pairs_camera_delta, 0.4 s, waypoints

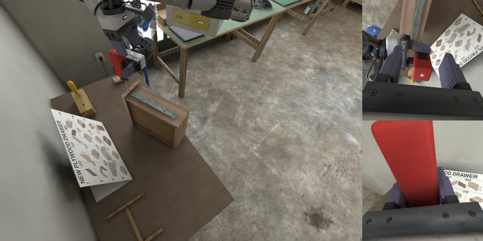R -235 -192 645, -44 72 -53, -89 -40 21, 42. L -174 -247 546, 10 59 80, -44 75 -50, 62. Base. Camera 1700, 5 -53 -85

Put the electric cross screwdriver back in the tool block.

R: position x=-157 y=-40 z=+32 rotation rx=-0.1 ry=+1.5 rz=+2.5 grip=-10 | L: position x=+0 y=+0 z=+0 | base forward=+0 left=+0 turn_left=+0.0
